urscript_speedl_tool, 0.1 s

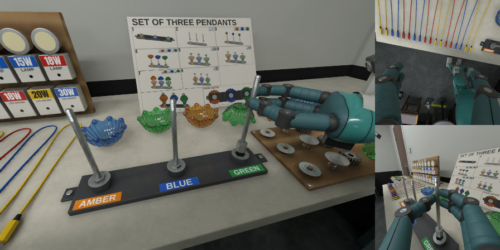R 112 102 232, -89 0 46, 46 0 89, 3, tips 0 -10 145, 12 10 146, -12 10 147. L -424 -50 13, 0 100 0, 93 0 37, 126, tips 0 75 145, 12 -74 147, -12 -74 147. Base. Head -18 32. Camera 242, 0 53 85, 100 0 0

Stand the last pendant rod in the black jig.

speedl(in_tool([-0.015, -0.002, 0.000, 0.00, 0.00, 0.00]), a=5) # right
rq_move(255) # right
set_thumb([0.000, 0.000, 0.000]) # right
set_index([0.000, 0.000, 0.000]) # right
set_middle([0.000, 0.000, 0.000]) # right
speedl(in_tool([0.000, 0.000, 0.000, 0.00, 0.00, 0.00]), a=5) # left
rq_move(0) # left
set_thumb([0.000, 0.000, 0.000]) # left
set_index([0.000, 0.000, 0.000]) # left
set_middle([0.000, 0.000, 0.000]) # left
set_base([0.000, 0.000, 0.00])
set_head([0.00, 0.00])
